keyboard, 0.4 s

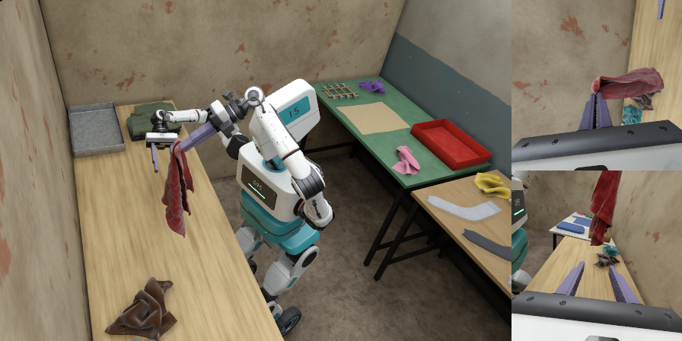R -253 1062 1181, 25 32 -92, -94 -13 -30, 59. L -136 738 933, -77 55 -32, 42 82 38, 4. Base. Camera 2134, 7 66 75, 99 -11 0

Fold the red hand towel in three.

R> d4 f1 s11 k1 L> d4 f12 s1 i10 q7 x4
